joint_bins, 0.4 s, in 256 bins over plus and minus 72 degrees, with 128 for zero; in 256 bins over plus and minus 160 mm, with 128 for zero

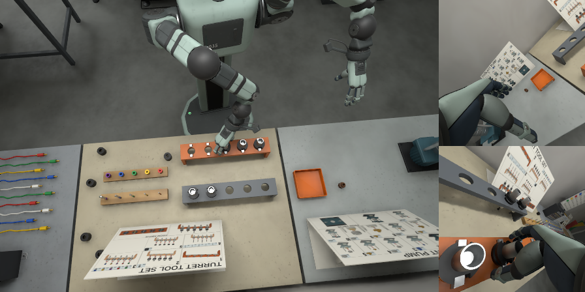R joints 115 -18 44 99 71 -8 73, 448 -62 107, -1 0 -100, 56 -83 0, 66, tips 13 0 104, 20 78 105, 5 78 105, -8 34 55. L joints 156 -14 -59 124 -56 -11 -15, 430 347 354, 0 0 -100, -100 0 0, 81, tips 13 10 103, 18 -89 104, 3 -89 105, -11 -90 102. Torso joints 759. Base. Camera 785 -162 1087, -33 7 -94, 23 97 0

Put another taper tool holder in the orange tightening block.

143 138 130 138 123 131 109 207 128 128 128 128 128 128 128 128 128 128 128 128 128 128 128 128 128 128 128 255 128 128 128 128 128 128 128 128 128 128 128 128 128 128 128 128
